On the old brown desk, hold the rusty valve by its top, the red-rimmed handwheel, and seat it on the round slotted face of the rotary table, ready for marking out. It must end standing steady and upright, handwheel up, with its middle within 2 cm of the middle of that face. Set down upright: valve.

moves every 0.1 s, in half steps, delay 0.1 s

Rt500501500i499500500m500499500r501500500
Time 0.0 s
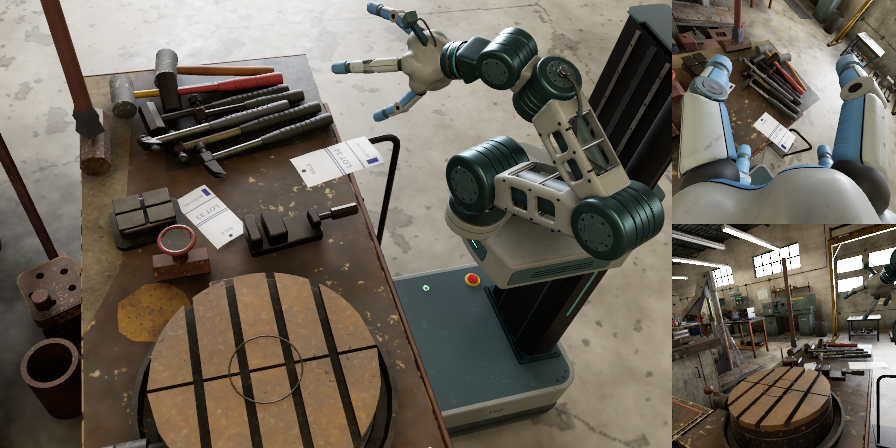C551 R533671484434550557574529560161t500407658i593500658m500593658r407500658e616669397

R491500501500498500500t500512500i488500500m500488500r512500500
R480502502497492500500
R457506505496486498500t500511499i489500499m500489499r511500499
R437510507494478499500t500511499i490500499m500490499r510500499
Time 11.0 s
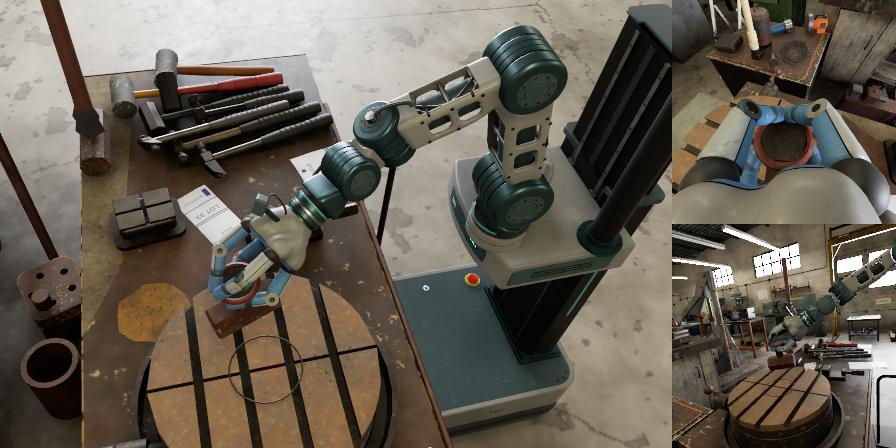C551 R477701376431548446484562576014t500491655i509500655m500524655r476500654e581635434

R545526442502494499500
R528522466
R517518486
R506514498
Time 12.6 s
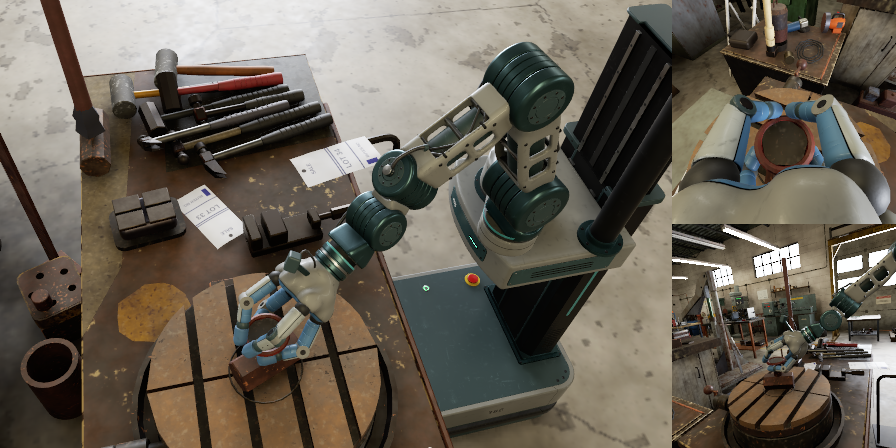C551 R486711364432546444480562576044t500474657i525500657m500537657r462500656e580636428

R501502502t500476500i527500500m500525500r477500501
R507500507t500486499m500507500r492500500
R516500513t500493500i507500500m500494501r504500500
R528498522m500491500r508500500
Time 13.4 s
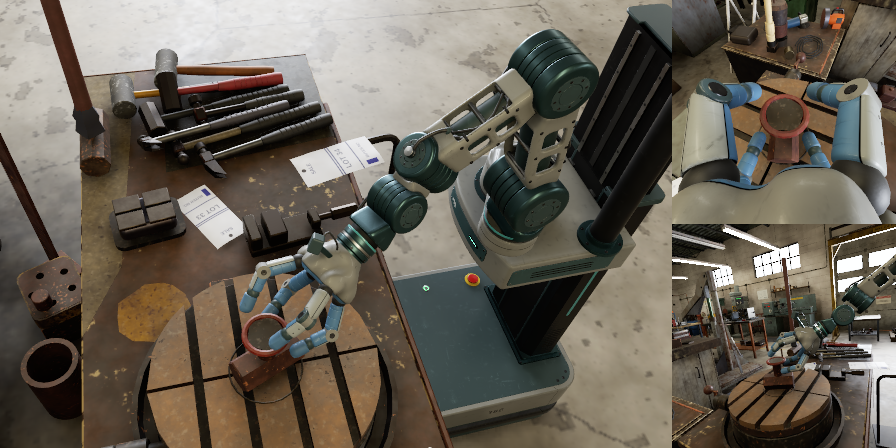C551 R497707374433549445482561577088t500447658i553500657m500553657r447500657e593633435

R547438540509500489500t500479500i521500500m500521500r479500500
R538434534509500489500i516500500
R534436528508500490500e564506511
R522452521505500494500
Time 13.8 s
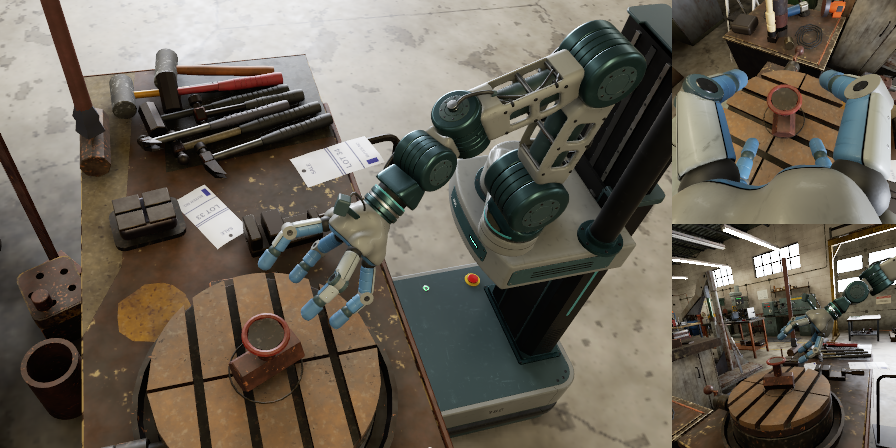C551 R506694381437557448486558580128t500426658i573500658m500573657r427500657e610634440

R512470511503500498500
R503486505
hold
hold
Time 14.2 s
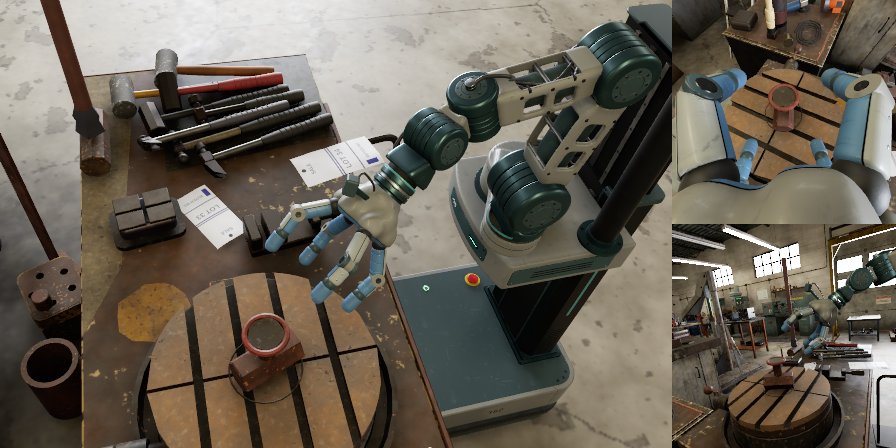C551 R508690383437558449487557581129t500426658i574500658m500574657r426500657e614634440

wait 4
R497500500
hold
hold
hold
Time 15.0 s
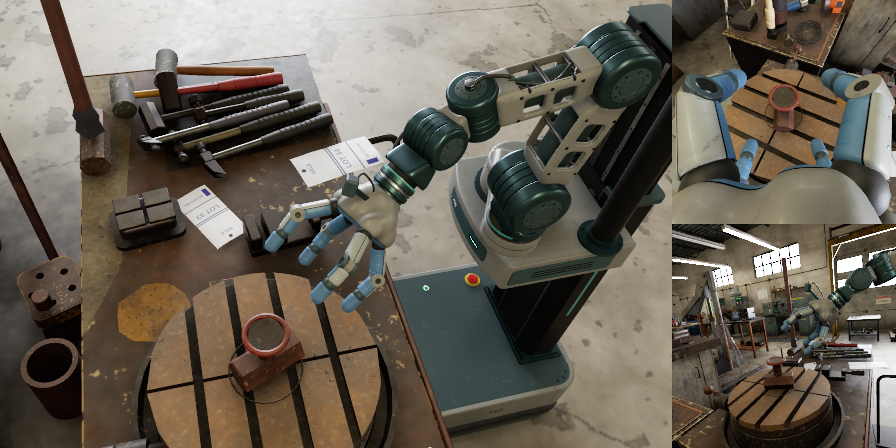C551 R508690383437558448487557581129t500426658i574500658m500574657r426500657e613634440

hold
hold
hold
hold
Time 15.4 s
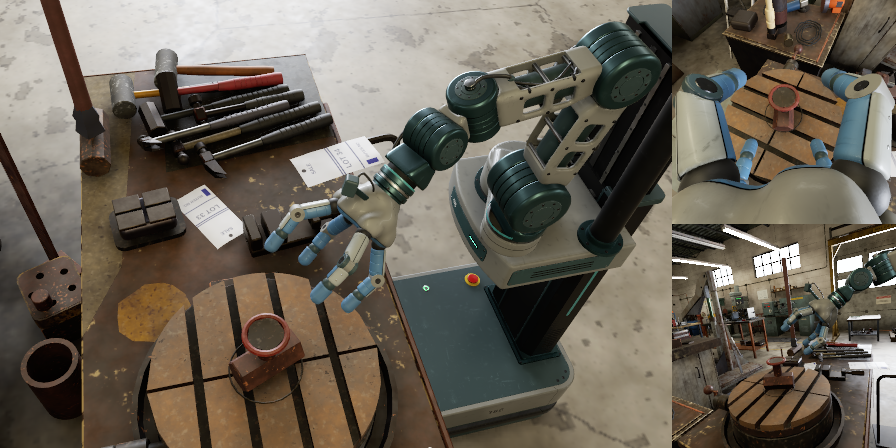C551 R508690383437558449487557581129t500426658i574500658m500574657r426500657e613634440

hold
hold
hold
hold
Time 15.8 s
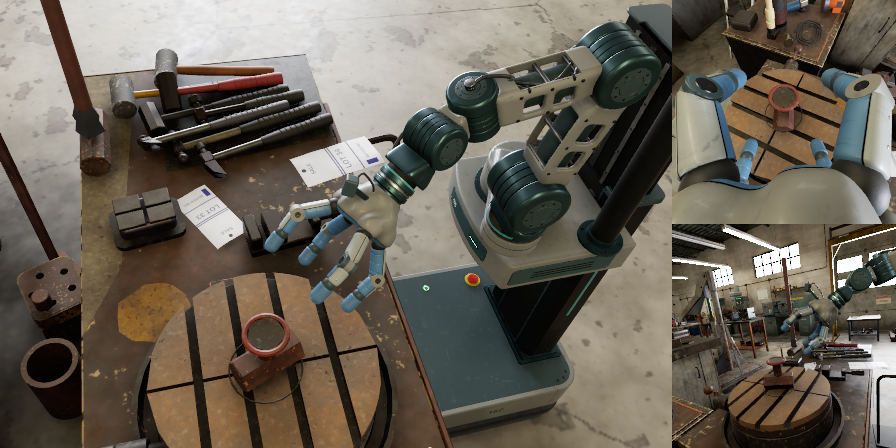C551 R508690383437558449487557581129t500426658i574500658m500574657r426500657e613634440

done
